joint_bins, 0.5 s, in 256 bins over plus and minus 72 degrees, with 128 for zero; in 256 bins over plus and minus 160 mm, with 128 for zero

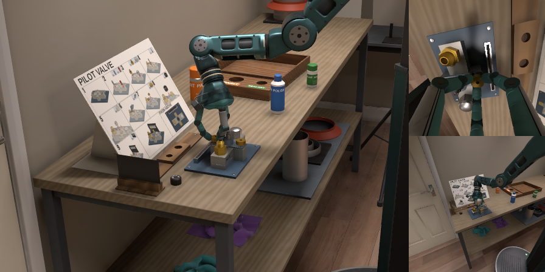R joints 30 33 54 35 -108 62, 491 -166 919, 0 0 -100, 5 -100 0, 19, tips 0 -17 151, 16 9 152, -14 8 151. Torso joints 829. Base. Camera 1144 1322 1636, -35 -85 -40, -92 40 -3

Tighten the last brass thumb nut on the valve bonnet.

131 117 148 137 146 165 31 128 133 124 123 125 121 133 125 122 128 128 128 128
